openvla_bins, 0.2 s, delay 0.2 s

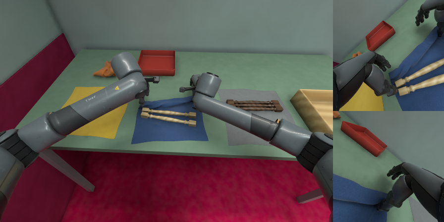R 135 -94 757, 1 47 88, 5 -88 47, 84, tips 17 -4 123, 28 96 125, 6 97 125, -17 97 121. L -98 -55 666, 0 74 67, -4 67 -74, 58, tips 17 -9 124, 27 -84 125, 6 -85 125, -16 -84 121. Base. Head 0 49. Camera 537, 0 -66 -75

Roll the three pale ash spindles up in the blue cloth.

128 125 130 128 128 128 222 128 128 128 128 128 128 128 128 128 128 128 128 128 128 128 128 128 128 156 128 128 128 128 128 128 128 128 128 128 128 128 128 128 128 128 128
